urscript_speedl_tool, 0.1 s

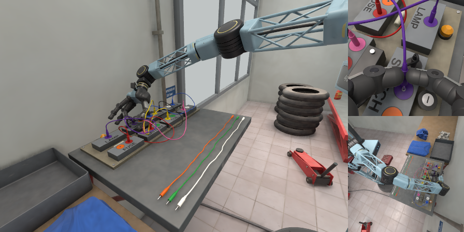R -217 315 718, -21 63 -75, -96 0 27, 2, tips 0 -15 159, 30 95 176, 0 10 161, -30 95 176. Base. Camera 378, -2 39 92, 100 5 0

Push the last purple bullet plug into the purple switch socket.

speedl(in_tool([-0.023, 0.006, -0.025, 0.01, 0.16, 0.00]), a=5)
rq_move(255)
set_thumb([0.000, 0.000, 0.000])
set_index([0.000, 0.000, 0.000])
set_middle([0.000, 0.000, 0.000])
set_ring([0.000, 0.000, 0.000])
set_base([0.000, 0.000, 0.00])
